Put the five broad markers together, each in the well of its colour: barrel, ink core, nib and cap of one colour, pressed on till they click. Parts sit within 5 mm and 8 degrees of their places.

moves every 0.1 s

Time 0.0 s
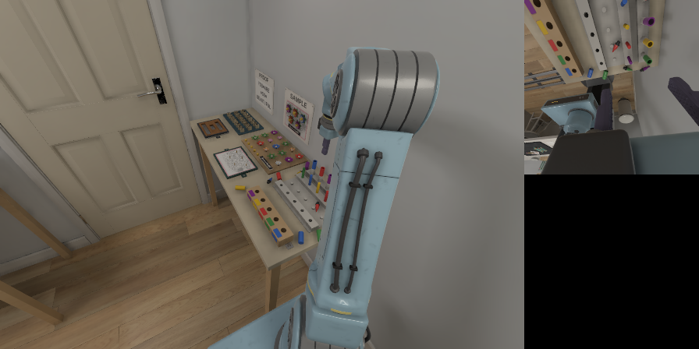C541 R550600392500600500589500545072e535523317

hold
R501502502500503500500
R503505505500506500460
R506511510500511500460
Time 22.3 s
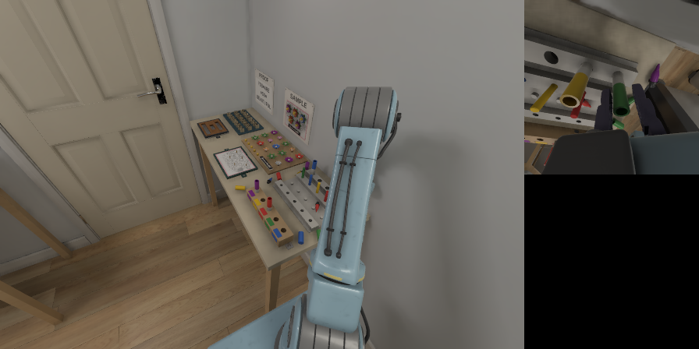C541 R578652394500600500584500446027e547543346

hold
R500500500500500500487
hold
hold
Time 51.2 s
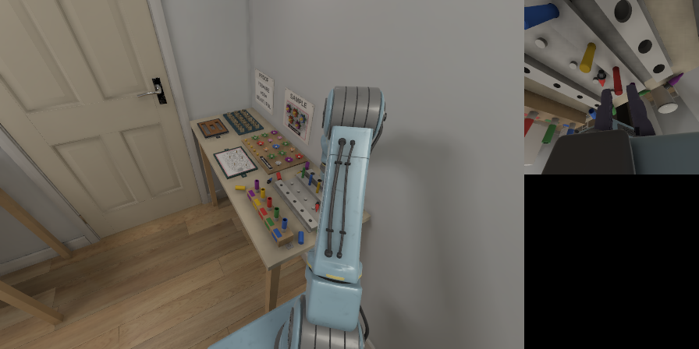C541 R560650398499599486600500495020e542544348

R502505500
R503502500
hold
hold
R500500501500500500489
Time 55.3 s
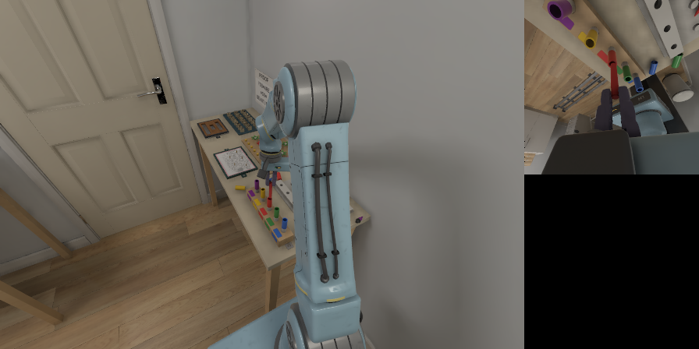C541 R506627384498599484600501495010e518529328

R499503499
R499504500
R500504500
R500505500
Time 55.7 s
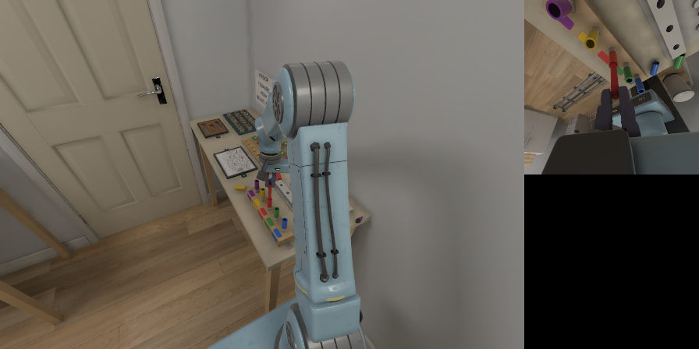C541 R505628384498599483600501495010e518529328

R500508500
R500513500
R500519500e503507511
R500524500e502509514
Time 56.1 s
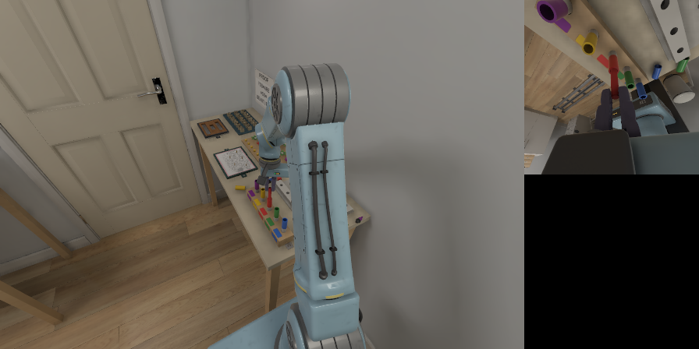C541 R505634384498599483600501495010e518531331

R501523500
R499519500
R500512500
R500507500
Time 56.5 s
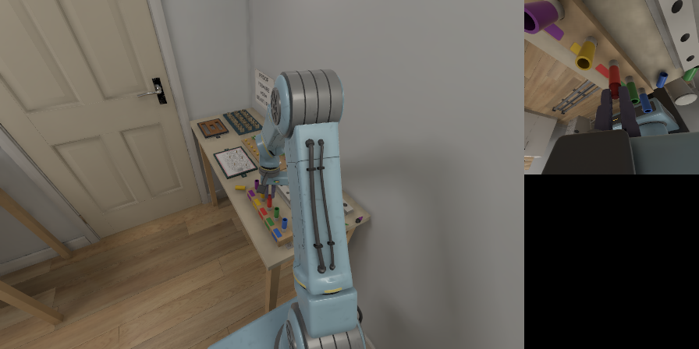C541 R505642384498599483600501495010e517534336

hold
hold
hold
R500500500500500500508
hold
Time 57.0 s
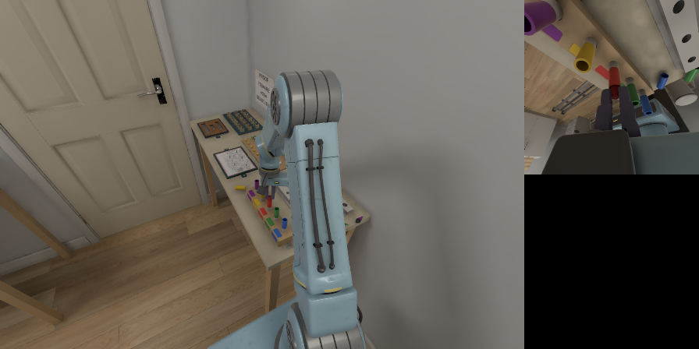C541 R505643384498599483600501495010e517534336

hold
hold
R501497501
R502494502
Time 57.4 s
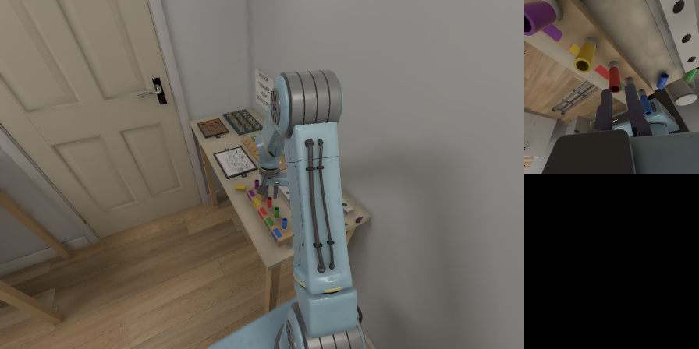C541 R506642384498599483600501495018e517534336

R508492505500500500506
R519492511
R532493517501500500500
R543495521502500499500
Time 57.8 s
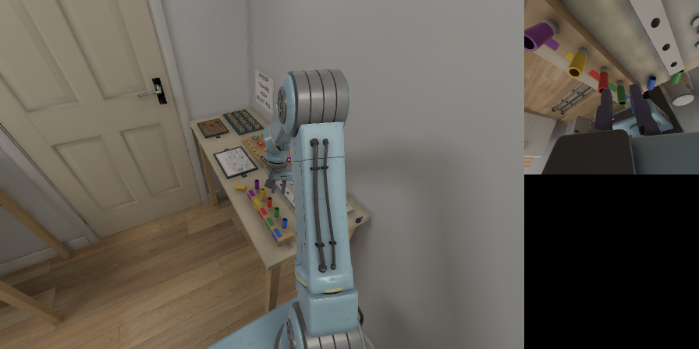C541 R513639389498599484600501495024e521534336

R548497523
R549501525501500499500
R549507526501500499496
R548511525
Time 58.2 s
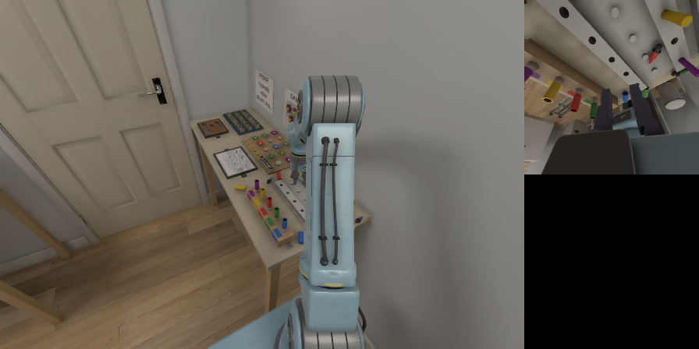C541 R534639399499599486600500495023e530538343

R544512522
R538511519
R528509514
R519507509
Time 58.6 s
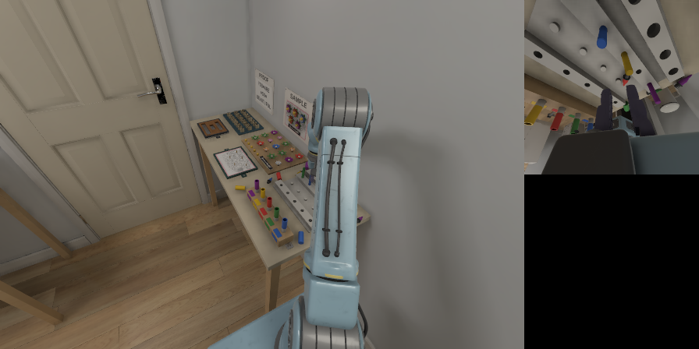C541 R550644407499599486600500495020e538546350

R511504505
R506502504
R503501502
hold
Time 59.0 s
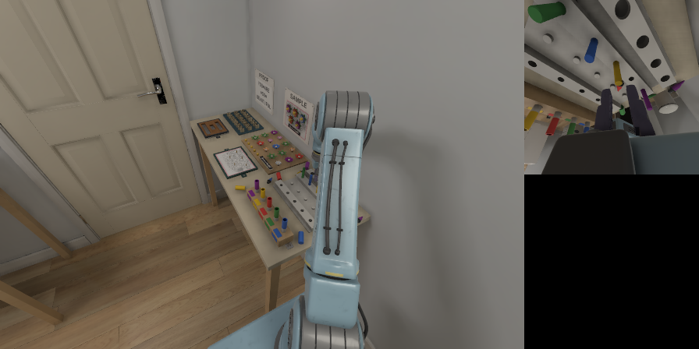C541 R554645409499599486600500495020e540548351

hold
hold
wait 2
R500508500
R501515500
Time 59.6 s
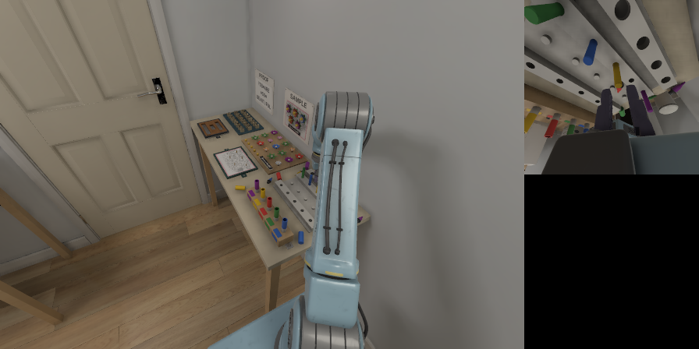C541 R554648409499599486600500495020e540548352

R501515501
R501509500
R501504500
R503501500
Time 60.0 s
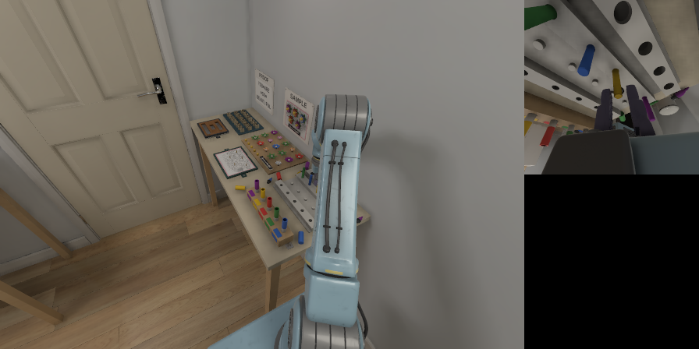C541 R555651409499599486600500495020e540550354

hold
hold
R500500500500500500489
hold
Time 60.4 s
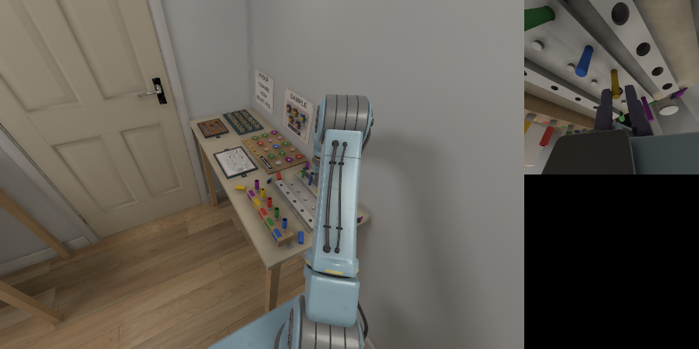C541 R555651409499599486600500495013e541550354

hold
hold
hold
R499500500500500500497
hold
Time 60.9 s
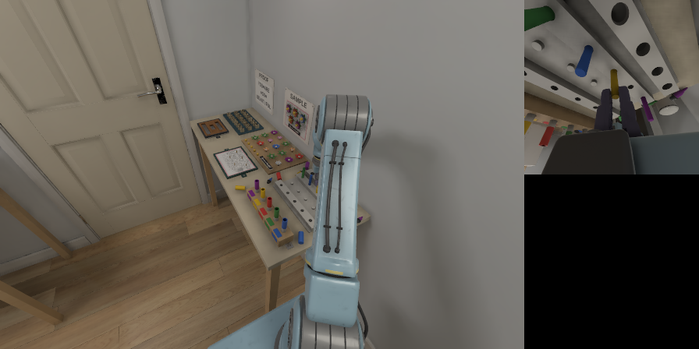C541 R555651409499599486600500495010e541550354

hold
R500493499
R499486499
R495483497
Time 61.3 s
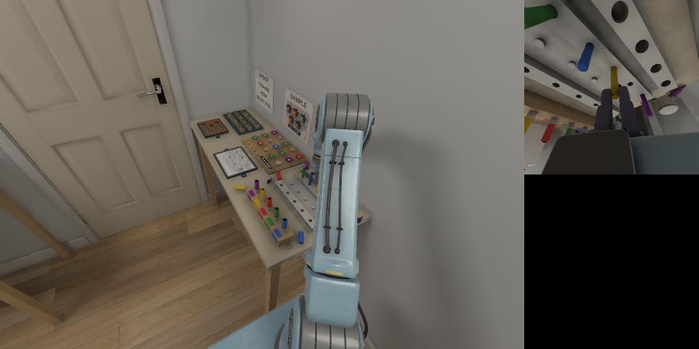C541 R555648409499599486600500495010e540549353

R489485495
R479484490
R470482485
R461479482
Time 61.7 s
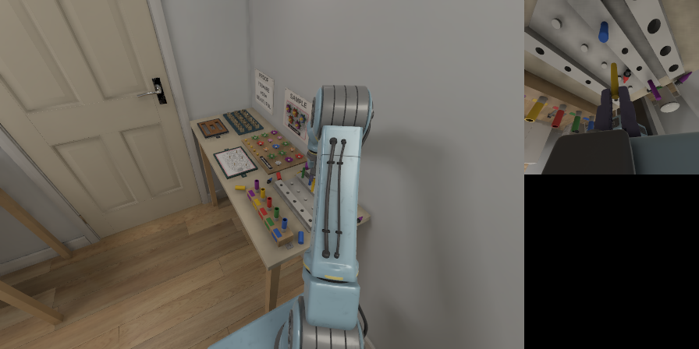C541 R546641405499599486600500495010e535543347

R457477482
R454477485
R452478490
R450479495
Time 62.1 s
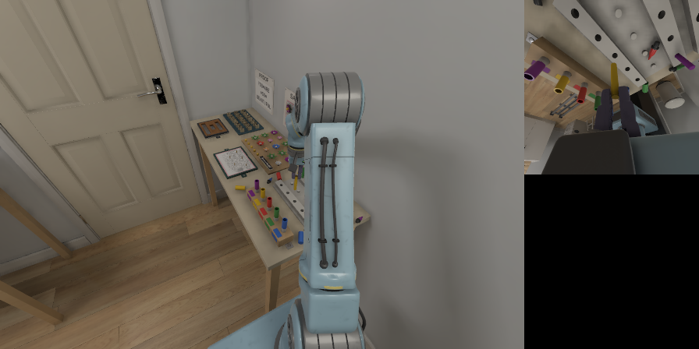C541 R527631399500599487600500495010e526535338

R451481498
R457485500
R464490501
R475497501
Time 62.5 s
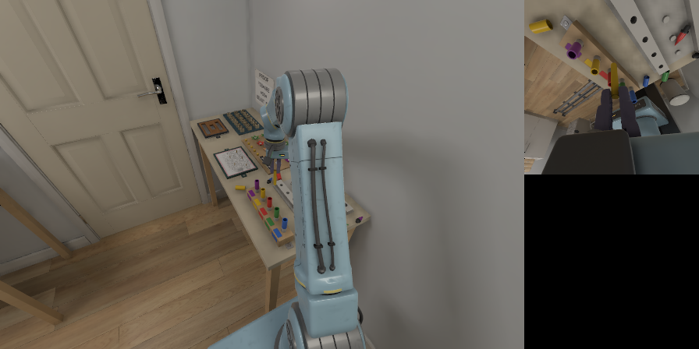C541 R508624398500599486600500495010e518533335

R484501501
R492503500
R496503500
hold
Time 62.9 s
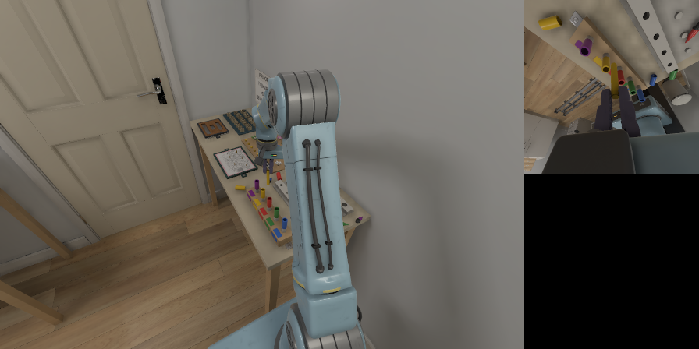C541 R504625398500599486600500495010e516534336

hold
hold
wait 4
R496501497499500501500
R492503495498500502500
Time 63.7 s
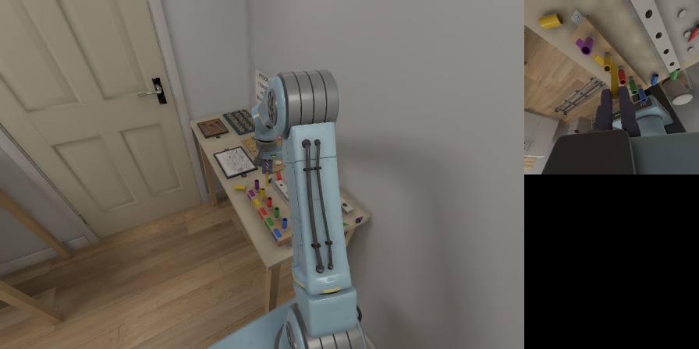C541 R502626398498599485600501495010e516534336

R491504494498500502500
R492504495498500501500
R495503497
R497502499499500501500
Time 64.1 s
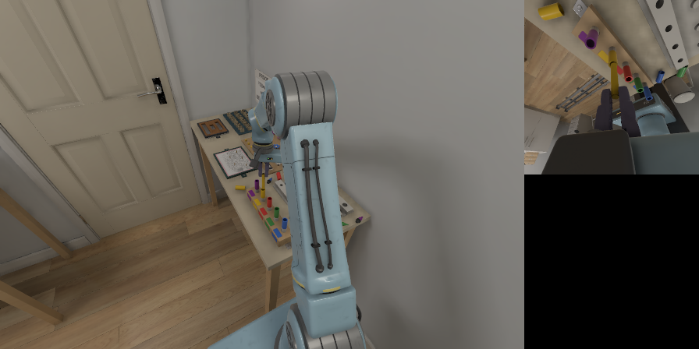C541 R500627396497598483600502495010e515534336

R499503499
R500504500
R500504500
R500505500
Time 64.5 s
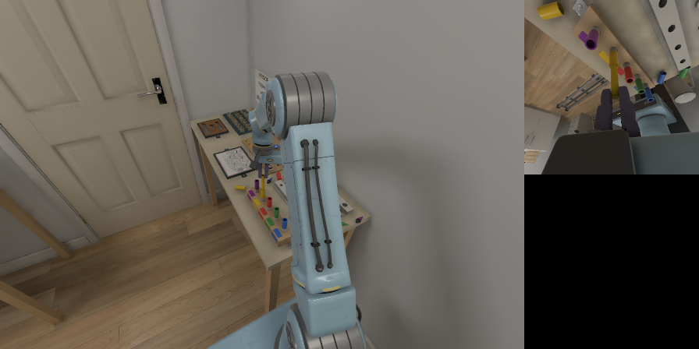C541 R499629396496598482600503495010e515535337

R500512500
R500519500
R500526500
R500529500
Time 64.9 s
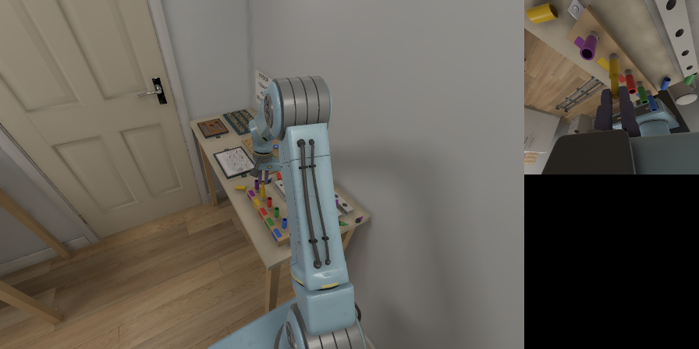C541 R499638396496598482600503495010e515538340

R500523500
R500512500
R500504500
hold
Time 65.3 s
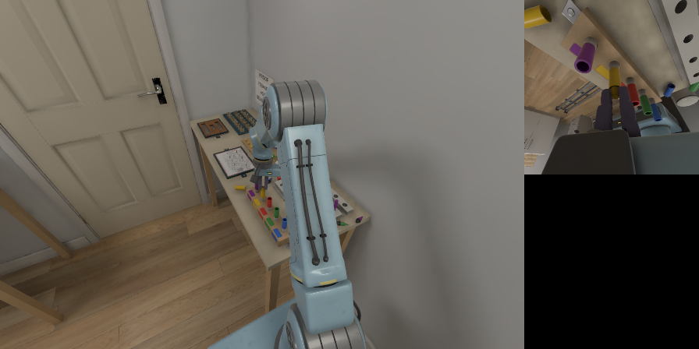C541 R499643396496598482600503495010e514540343

hold
hold
R500500500500500500508
hold
hold
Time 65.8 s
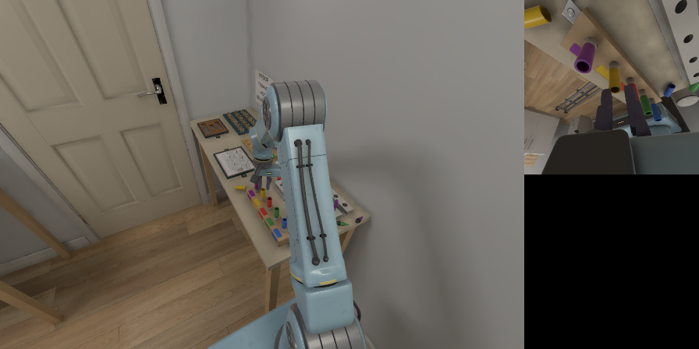C541 R499643396496598482600503495018e514540343

hold
R500498501
R501494503
R506491510501500499506
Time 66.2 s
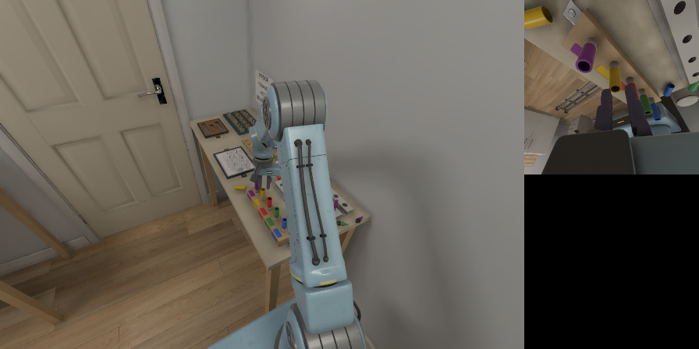C541 R500642396496598482600503495018e514540343

R515492519
R524494528501500499500
R533495537501500499500
R537497540502500499500
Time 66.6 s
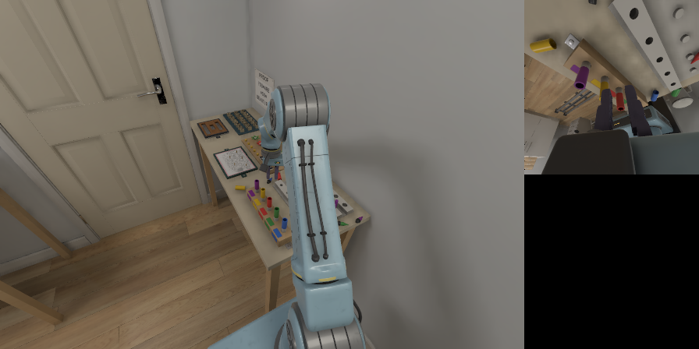C541 R509638408498599484600501495018e518544348

R541502539
R543506536501500499500
R545510533501500499496
R542512528
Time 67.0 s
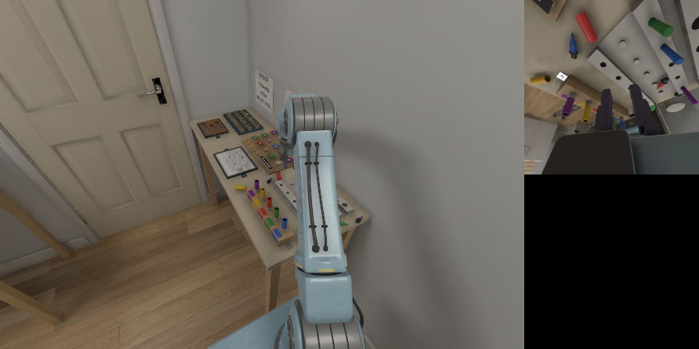C541 R527640424499599486600500495023e526554358

R539512523
R529510517
R520507511
R511505506
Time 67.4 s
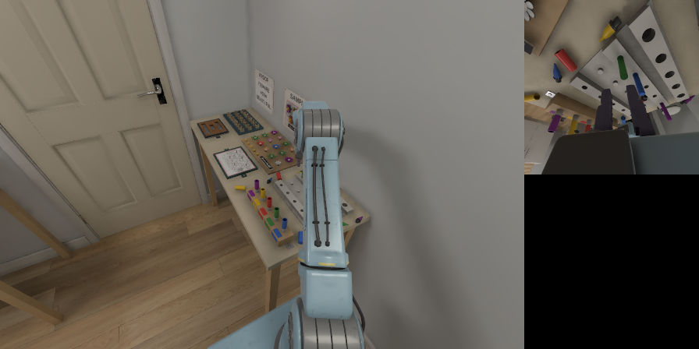C541 R540645431499599486600500495020e533563364

R506503503
R503501502
hold
hold
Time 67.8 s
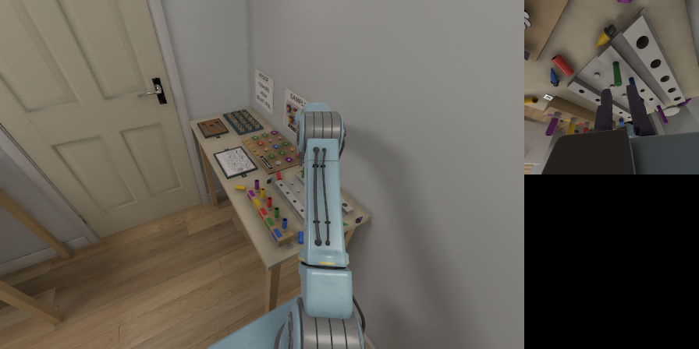C541 R542645433499599486600500495020e534564365

hold
R500500500
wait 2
R501505500
R501509501
R501512501
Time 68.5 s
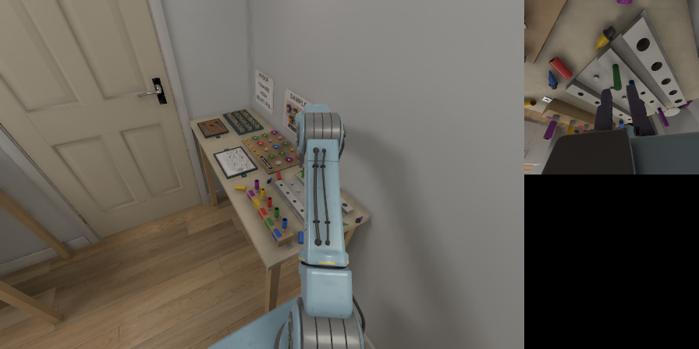C541 R542648433499599486600500495020e534565365

R500511500
R500509499
R500505500
R502502500
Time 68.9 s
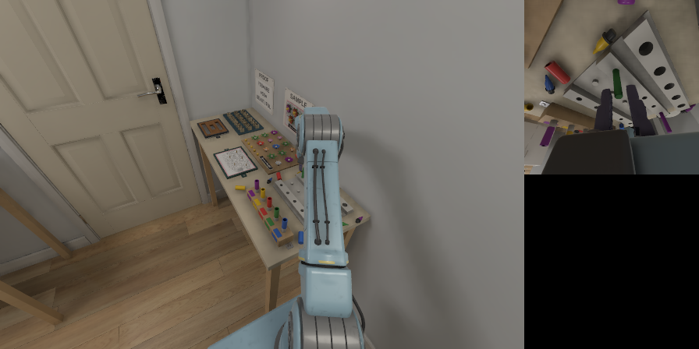C541 R543651433499599486600500495020e534567366

R503500500
hold
R501500500
R500500500500500500489
hold
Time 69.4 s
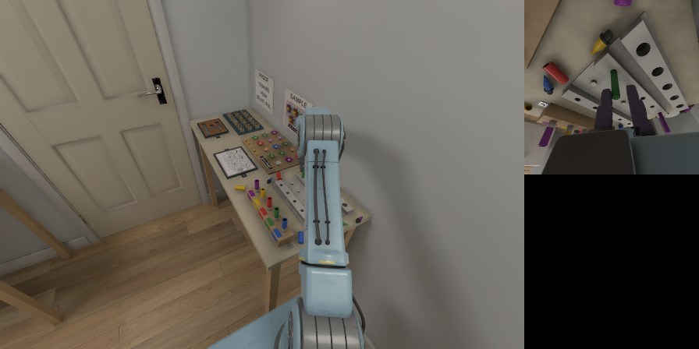C541 R544651433499599486600500495020e535567366

hold
hold
hold
hold
R500492500500500500497
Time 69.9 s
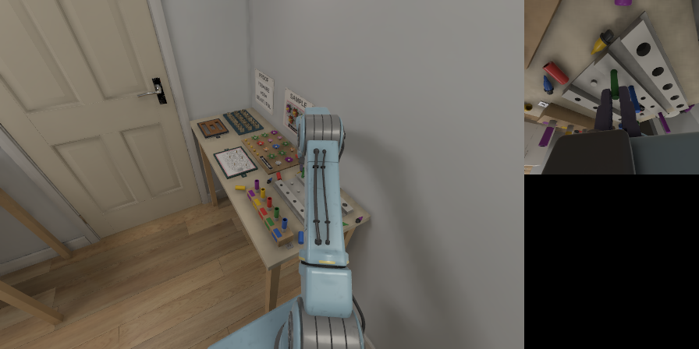C541 R543651433499599486600500495010e535567366

R500484499
R498480497
R495480492
R490479482
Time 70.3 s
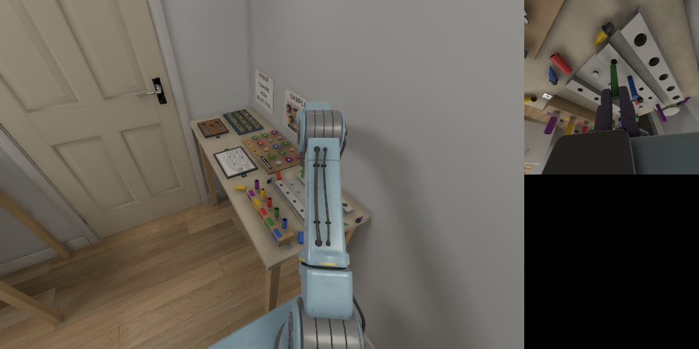C541 R542644431499599486600500495009e534562363

R485479471
R479480463
R476481458e491462467
R474482455
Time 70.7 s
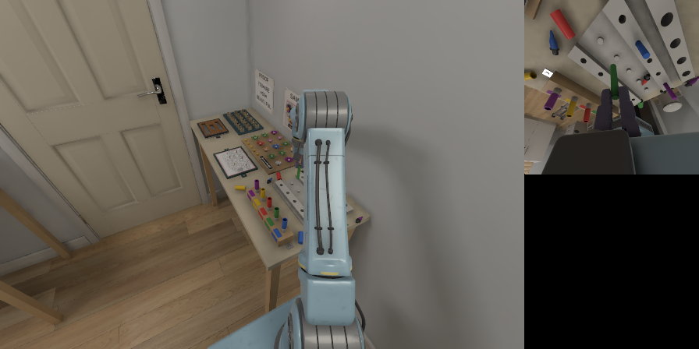C541 R534635416499599486600500495009e530546351

R475484455
R474486455
R475486455
R475486455
